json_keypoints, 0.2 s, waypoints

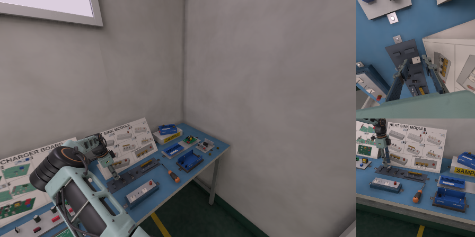R 615 -260 900, -5 -16 -99, 95 -31 0, 41. Base. Camera -34 55 1569, 46 -78 -42, -86 -50 0
{"arm": {"points": [621.2, -241.1, 1017.9, 585.6, -250.7, 899.6, 644.1, -269.7, 899.5]}, "base": [0.0, 0.0, 0.000]}

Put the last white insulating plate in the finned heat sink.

{"arm": {"points": [620.3, -241.5, 1006.7, 585.3, -252.1, 888.4, 643.7, -271.1, 888.7]}, "base": [0.0, 0.1, 0.000]}
